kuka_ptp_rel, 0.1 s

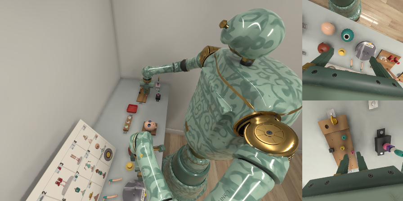R joints 8 53 -16 88 83 -99 -43, 366 -466 899, 0 0 -100, -99 14 0, 25. L joints 64 44 -83 115 100 -106 104, 371 178 1006, -1 0 -100, 0 100 0, 110. Torso joints 473. Base. Camera 359 430 1675, -3 -72 -70, -100 -1 5

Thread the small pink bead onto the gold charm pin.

R: PTP_REL {A1 -0.01, A2 -0.62, A3 -0.23, A4 -0.93, A5 -0.92, A6 0.92, A7 -0.84}
